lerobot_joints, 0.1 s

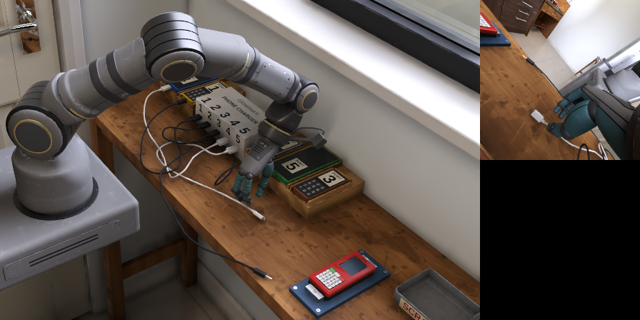R joints 46 49 37 90 145 -90 -1, 386 -163 845, 0 0 -100, -100 -9 0, 18, tips 12 24 104, 18 54 105, 3 54 105. Torso joints 522. Base. Camera -267 -941 1689, 50 63 -60, 81 -59 5
{"j1.pos": 45.6, "j2.pos": 48.8, "j3.pos": 37.3, "j4.pos": 89.8, "j5.pos": 144.6, "j6.pos": -90.4, "j7.pos": -1.3, "grip.pos": 22, "thumb_x.pos": 12.2, "thumb_y.pos": 23.8, "thumb_z.pos": 104.3, "index_x.pos": 17.7, "index_y.pos": 54.4, "index_z.pos": 104.9, "middle_x.pos": 3.1, "middle_y.pos": 54.2, "middle_z.pos": 105.0, "t1.pos": 522.4, "forward.pos": 0.0, "left.pos": 0.0, "turn_left.pos": 0.0}

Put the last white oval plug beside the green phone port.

{"j1.pos": 43.8, "j2.pos": 51.6, "j3.pos": 36.1, "j4.pos": 86.0, "j5.pos": 143.9, "j6.pos": -93.5, "j7.pos": -1.8, "grip.pos": 11, "thumb_x.pos": 12.2, "thumb_y.pos": 28.8, "thumb_z.pos": 104.3, "index_x.pos": 17.7, "index_y.pos": 51.4, "index_z.pos": 104.9, "middle_x.pos": 3.1, "middle_y.pos": 49.2, "middle_z.pos": 105.0, "t1.pos": 522.4, "forward.pos": 0.1, "left.pos": 0.0, "turn_left.pos": 0.0}
